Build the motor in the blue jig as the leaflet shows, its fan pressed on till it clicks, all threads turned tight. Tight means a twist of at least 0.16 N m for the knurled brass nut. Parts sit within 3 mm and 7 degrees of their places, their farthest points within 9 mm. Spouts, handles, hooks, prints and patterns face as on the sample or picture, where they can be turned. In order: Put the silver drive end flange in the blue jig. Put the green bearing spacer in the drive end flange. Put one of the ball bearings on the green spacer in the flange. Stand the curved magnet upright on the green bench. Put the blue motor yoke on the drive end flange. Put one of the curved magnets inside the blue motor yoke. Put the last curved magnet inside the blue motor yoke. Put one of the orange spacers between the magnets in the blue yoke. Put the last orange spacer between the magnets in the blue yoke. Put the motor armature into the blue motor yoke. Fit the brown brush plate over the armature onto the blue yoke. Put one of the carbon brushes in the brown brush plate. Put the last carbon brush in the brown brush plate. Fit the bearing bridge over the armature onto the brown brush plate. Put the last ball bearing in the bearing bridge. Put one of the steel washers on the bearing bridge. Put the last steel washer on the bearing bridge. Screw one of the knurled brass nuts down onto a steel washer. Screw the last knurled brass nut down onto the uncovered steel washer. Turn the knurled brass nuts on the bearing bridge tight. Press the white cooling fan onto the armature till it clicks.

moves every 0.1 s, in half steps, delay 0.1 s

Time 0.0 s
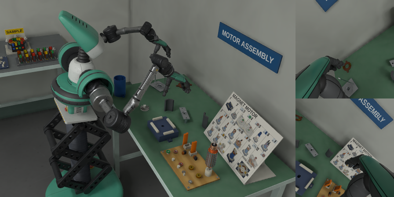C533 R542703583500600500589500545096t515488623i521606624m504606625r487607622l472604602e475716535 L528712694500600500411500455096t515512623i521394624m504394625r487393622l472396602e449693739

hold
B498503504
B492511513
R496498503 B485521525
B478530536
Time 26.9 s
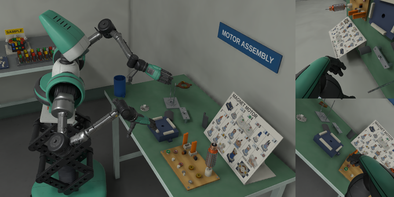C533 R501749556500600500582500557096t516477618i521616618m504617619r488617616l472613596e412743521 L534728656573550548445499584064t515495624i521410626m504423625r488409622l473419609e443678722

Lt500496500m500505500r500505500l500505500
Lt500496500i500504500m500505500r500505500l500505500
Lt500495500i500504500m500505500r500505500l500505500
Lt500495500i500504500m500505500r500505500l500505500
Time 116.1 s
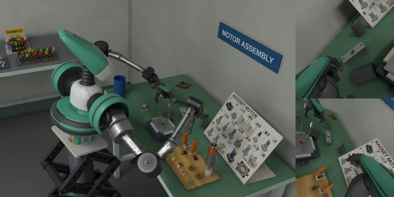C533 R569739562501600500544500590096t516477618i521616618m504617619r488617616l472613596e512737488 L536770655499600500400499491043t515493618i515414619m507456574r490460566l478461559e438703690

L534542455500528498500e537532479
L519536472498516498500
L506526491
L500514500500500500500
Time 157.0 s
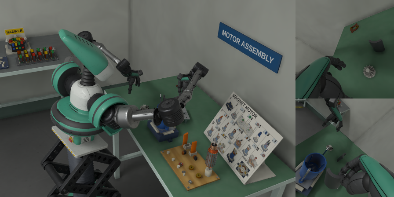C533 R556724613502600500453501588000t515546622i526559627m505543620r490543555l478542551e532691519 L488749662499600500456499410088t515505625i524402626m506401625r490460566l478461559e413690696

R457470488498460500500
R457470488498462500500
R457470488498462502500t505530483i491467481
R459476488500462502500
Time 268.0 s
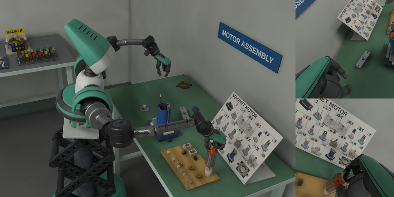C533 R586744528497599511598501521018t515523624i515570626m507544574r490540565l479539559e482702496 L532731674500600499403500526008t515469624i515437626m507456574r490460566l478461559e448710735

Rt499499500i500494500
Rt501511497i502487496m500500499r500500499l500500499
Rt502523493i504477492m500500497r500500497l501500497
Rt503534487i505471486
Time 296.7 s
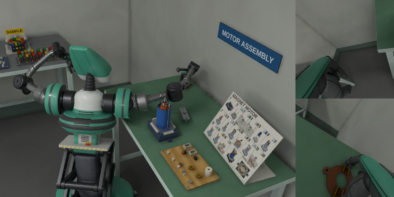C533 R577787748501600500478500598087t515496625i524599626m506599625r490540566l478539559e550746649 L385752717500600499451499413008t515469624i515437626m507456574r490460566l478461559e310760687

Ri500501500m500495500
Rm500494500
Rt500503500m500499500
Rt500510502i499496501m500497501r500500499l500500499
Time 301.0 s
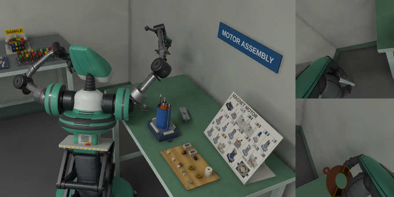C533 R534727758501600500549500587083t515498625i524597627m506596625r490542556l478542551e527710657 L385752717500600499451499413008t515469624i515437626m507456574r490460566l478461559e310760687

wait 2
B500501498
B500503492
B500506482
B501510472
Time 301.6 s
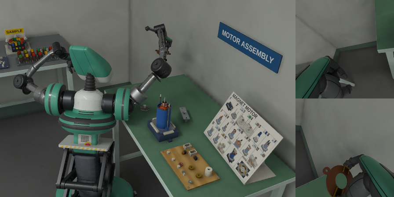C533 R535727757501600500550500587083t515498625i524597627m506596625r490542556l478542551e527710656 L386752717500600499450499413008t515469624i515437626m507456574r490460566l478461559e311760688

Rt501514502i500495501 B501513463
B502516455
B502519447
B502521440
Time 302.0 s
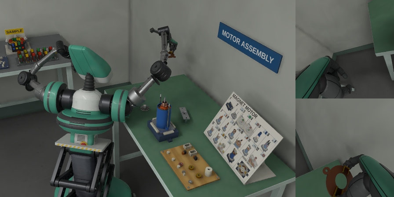C533 R545727745501600500559500581083t515498625i524597627m506596625r490542556l478542551e526710645 L392752721500600499442499419008t515469624i515437626m507456574r490460566l478461559e314760701

B502523433
B503525428
B504527424
B504528421
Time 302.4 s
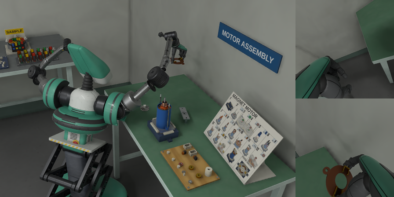C533 R559727720501600500573500568083t515498625i524597627m506596625r490542556l478542551e521710626 L404752727500600499427499432008t515469624i515437626m507456574r490460566l478461559e324760722

B503528419
B503528418
B504528418
B504528420
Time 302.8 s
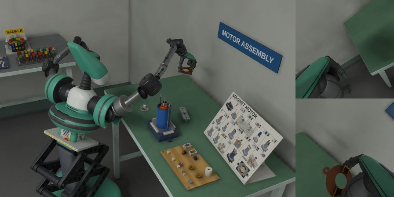C533 R569727688501600500587500549083t515498625i524597627m506596625r490542556l478542551e510710605 L421752731499600499413499451008t515469624i515437626m507456574r490460566l478461559e342760745

Rt499514501 B503527423
B503526426
B503524431
B502522437
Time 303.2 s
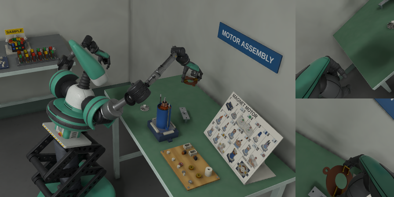C533 R572727654501600499596500527083t515498625i524597627m506596625r490542556l478542551e495710588 L437752731499600499404499473008t515469624i515437626m507456574r490460566l478461559e364760763

L500500500 B502520444
B502517451
B501514459
B501511468
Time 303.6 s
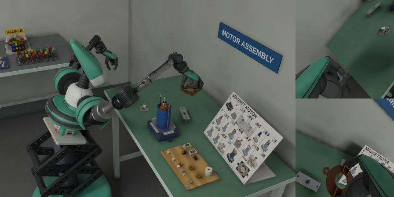C533 R568727630501600499600499510083t515498625i524597627m506596625r490542556l478542551e482710577 L449752729499600500400499490008t515469624i515437626m507456574r490460566l478461559e383760773

B501508477
B500505487
hold
hold
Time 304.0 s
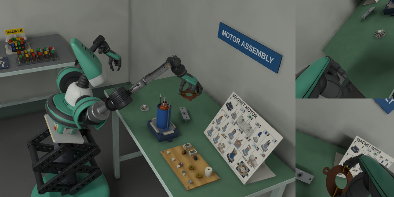C533 R566727619500600499600500502083t515498625i524597627m506596625r490542556l478542551e475710574 L454752727499600500400499498008t515469624i515437626m507456574r490460566l478461559e391760776

hold
hold
hold
hold
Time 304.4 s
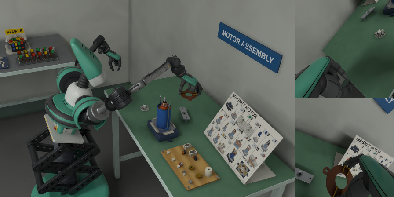C533 R566727619500600499600500502083t515498625i524597627m506596625r490542556l478542551e475710574 L454752727499600500400499498008t515469624i515437626m507456574r490460566l478461559e391760776

R487496496500496500500
R472496493500490500500
R447492490500482500500
R424488484500474500500
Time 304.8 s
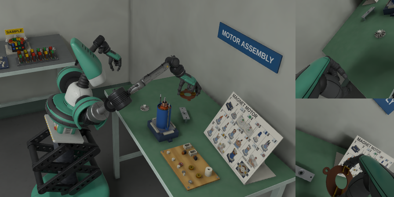C533 R563726619501600499600499506083t515498625i524597627m506596625r490542556l478542551e474711571 L454752727499600500400499497008t515469624i515437626m507456574r490460566l478461559e391760776

R407484482502468500500
R400484479502464500500
R402486480500464500500
R415490484498470500500
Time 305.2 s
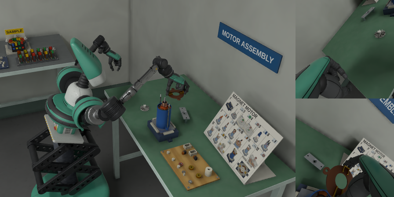C533 R545724615502600500596498527083t515498625i524597627m506596625r490542556l478542551e466717556 L454752727499600500400499498008t515469624i515437626m507456574r490460566l478461559e391760776

R447504490498480500500
R477516496
R496514499500498502500
hold
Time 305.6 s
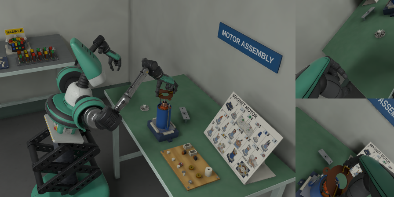C533 R533724613502600499591498541083t515498625i524597627m506596625r490542556l478542551e464724549 L454752727499600500400499497008t515469624i515437626m507456574r490460566l478461559e391760776

R500498498500500502500
R498498498
R498500500
R500506500
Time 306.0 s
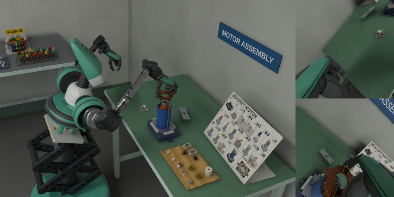C533 R533725613501600500591499542083t515498625i524597627m506596625r490542556l478542551e464725549 L454752727499600500400499497008t515469624i515437626m507456574r490460566l478461559e391760776

R502510498
R501512496500502502500
R500514498
R500514500
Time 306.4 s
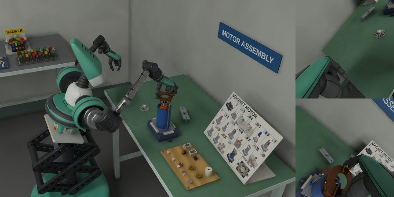C533 R533727612501600500591500541083t515498625i524597627m506596625r490542556l478542551e464726548 L454752727499600500400499497008t515469624i515437626m507456574r490460566l478461559e391760776

R500514500
R500512500
R498512500
R498510500
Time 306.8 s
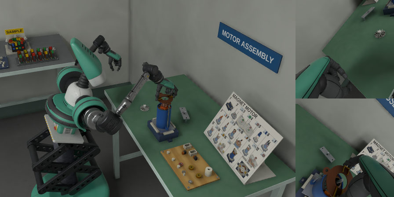C533 R533730612500600500591500541083t515498625i524597627m506596625r490542556l478542551e464728547 L454752727499600500400499497008t515469624i515437626m507456574r490460566l478461559e391760776

R500508500
R500504500
hold
hold
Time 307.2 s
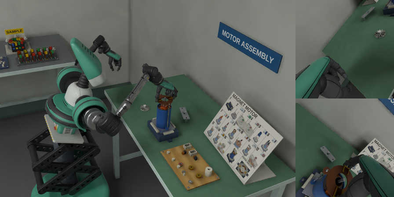C533 R533732612500600500591500541083t515498625i524597627m506596625r490542556l478542551e465729546 L454752727499600500400499497008t515469624i515437626m507456574r490460566l478461559e391760776

hold
hold
hold
R500500498
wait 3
R498508498
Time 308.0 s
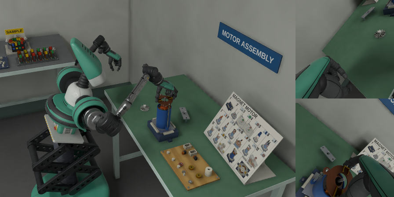C533 R533732612500600500591500541083t515498625i524597627m506596625r490542556l478542551e465729546 L454752727499600500400499497008t515469624i515437626m507456574r490460566l478461559e391760776

R498520498
R498536498t501513501i499494501
R498544500
R498538500
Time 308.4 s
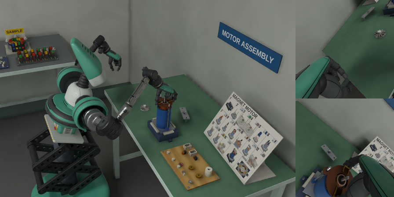C533 R533738612500600500591500541083t515498625i523597627m506596625r490542556l478542551e465733545 L454752727499600500400499497008t515469624i515437626m507456574r490460566l478461559e391760776

R498526500
R498516498
R498510498
hold
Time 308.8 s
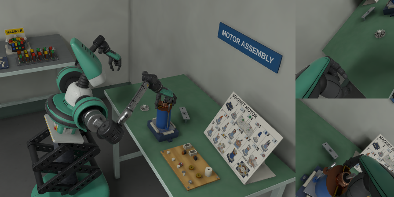C533 R533743612501600500591499541083t515498625i523597627m506596625r490542556l478542551e466738543 L454752727499600500400499497008t515469624i515437626m507456574r490460566l478461559e391760776

hold
R500504500t500506501i500497501m500494500
R500500500t501500500i501500500m500499500
Rt500499500i500501500m500501500
Rt500499500i500501500m500502500
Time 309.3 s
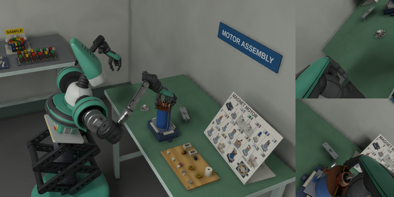C533 R533743612501600500591500541084t515497625i523598627m506597625r490542556l478542551e466738543 L454752727499600500400499497008t515469624i515437626m507456574r490460566l478461559e391760776

R498500498t500498500i500502499m500502500
Rt500498500m500503500
Ri500501499m500502500
hold
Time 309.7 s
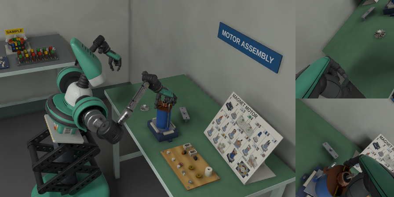C533 R533743612500600500591500541090t515494625i524600626m506600625r490542556l478542551e466738543 L454752727499600500400499497008t515469624i515437626m507456574r490460566l478461559e391760776

Ri499502499
hold
Ri500503499
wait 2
R500492500
R500482500
R500464498
R500450498t500499500m500502500r500498503l500499501
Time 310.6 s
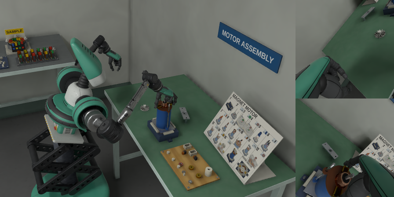C533 R533741612500600500591500541091t515494625i523600626m506600625r490542556l478542551e466737543 L454752727499600500400499497008t515469624i515437626m507456574r490460566l478461559e391760776

R500444498t500498499i500502499r500498506l501498505
R500446500r500498506l500498504
R500458500t500498500i501503499r500500503l500499506
R500474500r500500502
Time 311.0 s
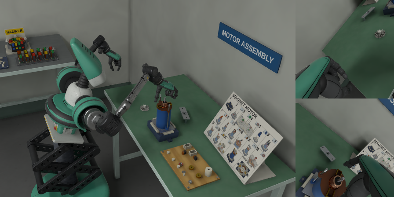C533 R533730612500600500591500541092t515493624i523598627m506602625r490540561l479540555e464728547 L454752727499600500400499497008t515469624i515437626m507456574r490460566l478461559e391760776

R500488500r500500502l501500504
Ri500504499r500500502l501500502
Rr500500502
Rr500500502
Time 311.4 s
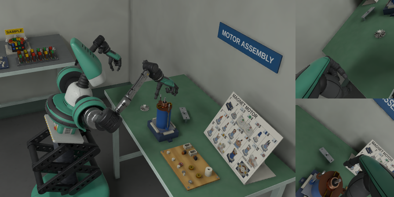C533 R533727612500600500591500541094t515491624i524599626m506602625r490540564l479539559e464726548 L454752727499600500400499497008t515469624i515437626m507456574r490460566l478461559e391760776

hold
Rt501499500i499501500m500494500
Ri496502499m499472494
Rt500498499i493503498m499449473
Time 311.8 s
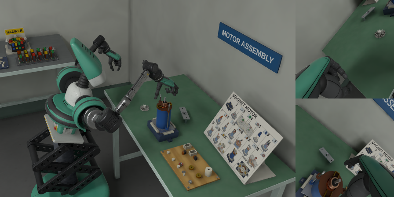C533 R533727612500600500591500541094t515491624i523602626m506598625r490540566l479539560e464726548 L454752727499600500400499497008t515469624i515437626m507456574r490460566l478461559e391760776

Rt500497499i494504498m500453456
Ri496504498m502475463
Rm501493481
Rm500498493
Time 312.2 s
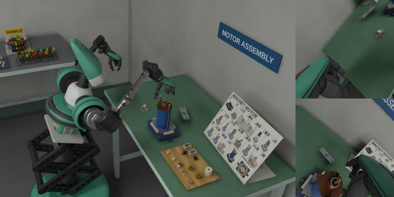C533 R533727612500600500591500541071t515488623i516602625m506545581r490540566l479539560e464726548 L454752727499600500400499497008t515469624i515437626m507456574r490460566l478461559e391760776

Rm500499494
hold
hold
hold
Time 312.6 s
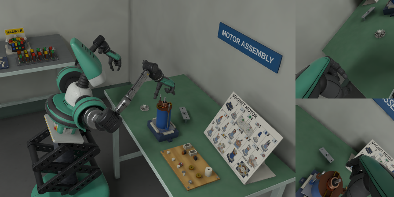C533 R533727612500600500591500541070t515487623i515601625m506544574r490540566l479539560e464726548 L454752727499600500400499497008t515469624i515437626m507456574r490460566l478461559e391760776

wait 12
R501488496500508500500t500511501i500495500
R504480489500516500500t500516501i500490500
R515482473500526498500t500515501i500491500
R524494457500534500500t500513500i500495498
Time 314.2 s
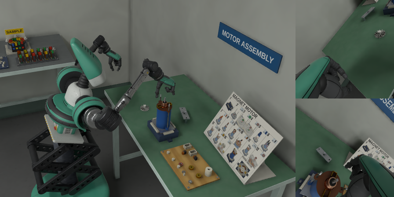C533 R534724610500600500594500533053t515500624i515592627m506544574r490540566l479539560e463724549 L454752727499600500400499497008t515469624i515437626m507456574r490460566l478461559e391760776

R532508443500536500500t500513500i500493499
R536520436500536500500t500512500i500489500
R540526433498538500500t500511500i500487500
R540528431498538500500t500510500i500488500
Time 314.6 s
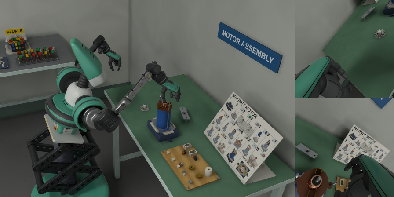C533 R541727597500600500600500507032t515515624i515582625m506544574r490540566l479539560e462725548 L454752727499600500400499497008t515469624i515437626m507456574r490460566l478461559e391760776

R540530431498538498500t500508500i500488500
R541530429500538498500t500504500i500496500
R541530429500538500500t501508498i501489498m500500499r500500499l500500499
R540532431498538500500t500499500i500498500m500500501r500500501l500499500
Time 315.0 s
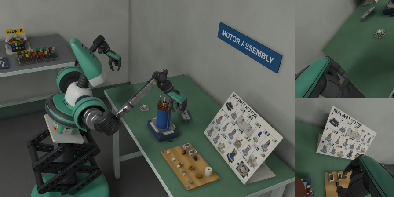C533 R549733582501600500598499478018t515524624i516570625m506543574r490540566l479539560e463728546 L454752727499600500400499497008t515469624i515437626m507456574r490460566l478461559e391760776

R535536438498538500500t500501500i500499500m500500501r500500501
R532540445500538500500t501516496i502485496m500500498r500500499l500500499
R528548454500536500500t500500501i499499500m500501500r499500500l500501500
R523556461498536500500t500505499i500495499m500500499r500500499
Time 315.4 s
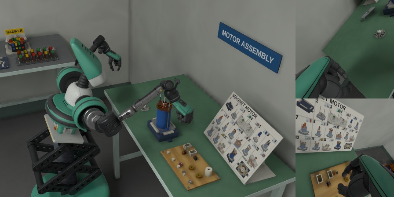C533 R556741569500600500588500452002t516534622i517559623m506543573r490540566l479539559e464729546 L454752727499600500400499497008t515469624i515437626m507456574r490460566l478461559e391760776

R515562473498538498500t499493502i498508502m500500501r500500501l500500501
R511568482498538498500
R504578491500538500500m500500501
R499584496500538502500
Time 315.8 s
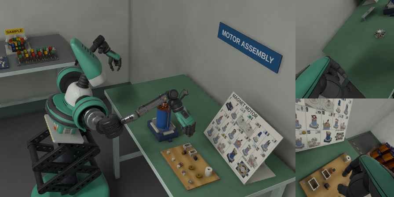C533 R560755563501600499571498429011t515528624i515565625m506544574r490540566l478539560e467732546 L454752727499600500400499497008t515469624i515437626m507456574r490460566l478461559e391760776

R498584500500536500500
R500578500500534500500
R500558500500522500500
R498536500500510500500
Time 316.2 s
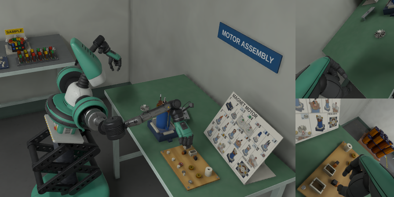C533 R560773563501600499550499414012t515527624i515566625m506544574r490540566l478539560e470735546 L454752727499600500400499497008t515469624i515437626m507456574r490460566l478461559e391760776

R498516500
hold
R500500500
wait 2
R498506498
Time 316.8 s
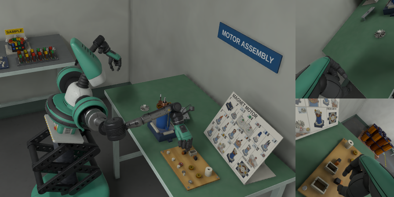C533 R560776563501600499549499413012t515527624i515566625m506544574r490540566l478539560e470737546 L454752727499600500400499497008t515469624i515437626m507456574r490460566l478461559e391760776

R498514498498500500500
R500520498
R500524500
R498520500500498500500
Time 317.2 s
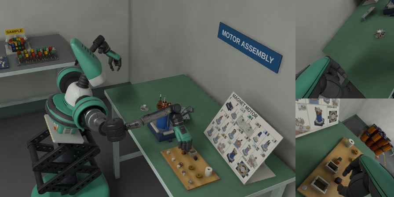C533 R560779562501600498549498413012t515527624i515566625m506544574r490540566l478539560e471738546 L454752727499600500400499497008t515469624i515437626m507456574r490460566l478461559e391760776

R498512498
R500504498500500500500
R500500500
hold
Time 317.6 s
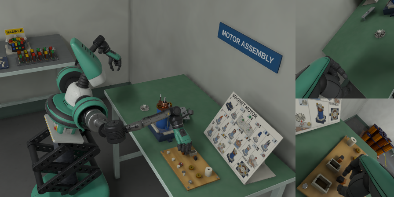C533 R560782562501600498549498413012t515527624i515566625m506544574r490540566l478539560e470740545 L454752727499600500400499497008t515469624i515437626m507456574r490460566l478461559e391760776

hold
Rt500503500i500498500
Rt500506500i500496500
Ri500496500
Rt500505500i500495500
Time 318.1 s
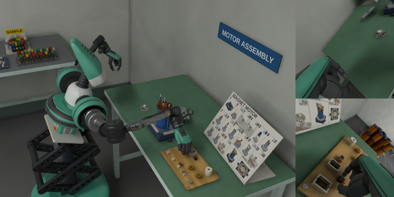C533 R560782562501600498549498413009t515530624i515564625m506544574r490540566l478539560e471740545 L454752727499600500400499497008t515469624i515437626m507456574r490460566l478461559e391760776

Rt500504500i500495500
Rt500504500i501495500
Rt500501500i500498500
Rt501504498i501496498m500500499r500500499l501500499
